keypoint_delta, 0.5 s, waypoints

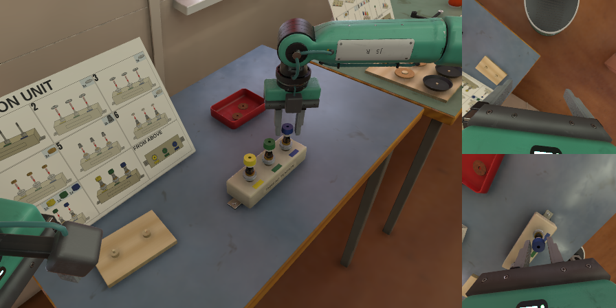R 112 533 636, 0 100 -1, 100 0 1, 33. L -187 329 122, 0 100 0, -24 0 -97, 110. Base. Camera 636, -2 69 72, 100 3 0

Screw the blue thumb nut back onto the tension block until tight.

R499500499533501455473501550 L500500500500500500500500500 B500500500
